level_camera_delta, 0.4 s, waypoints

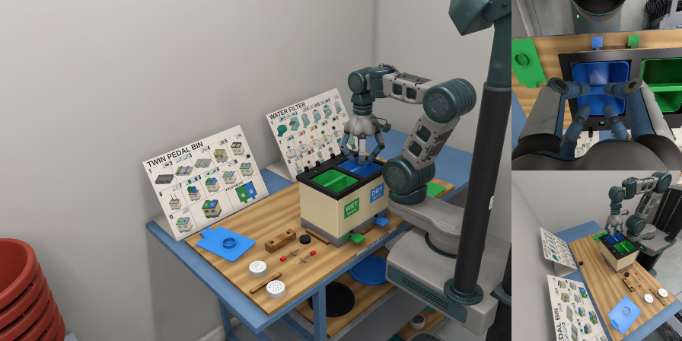R 284 682 1290, 0 100 1, -99 0 17, 38, tips 0 -29 157, 28 0 157, 0 28 157, -28 0 157. Base. Camera 926, -5 48 88, 100 10 0

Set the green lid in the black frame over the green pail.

R542484549499532500515t500493500i508500500m500508500r492500500
